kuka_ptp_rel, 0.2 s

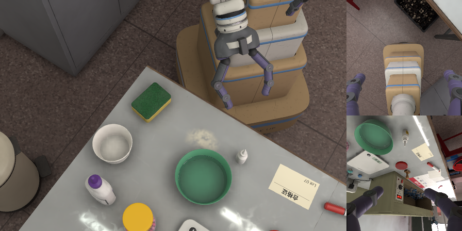R joints -45 141 45 133 -46 -29 74, 466 -244 265, 70 12 -71, -17 99 0, 68, tips 0 -43 146, 0 41 147. L joints 128 -12 -98 96 -70 34 -69, 284 -18 272, 0 0 -100, 0 -100 0, 126, tips 0 75 146, 0 -74 147. Torso joints 483. Camera 805 -480 1089, -37 9 -93, 20 98 1

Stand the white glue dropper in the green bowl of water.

R: PTP_REL {A1 2.37, A2 1.37, A3 -3.05, A4 0.11, A5 2.68, A6 0.33, A7 0.16}
R: GRIP(68.4)
L: PTP_REL {A1 -0.10, A2 -0.11, A3 1.05, A4 -0.37, A5 -1.36, A6 -0.18, A7 -0.36}
SET_torso({t1 -17.8})
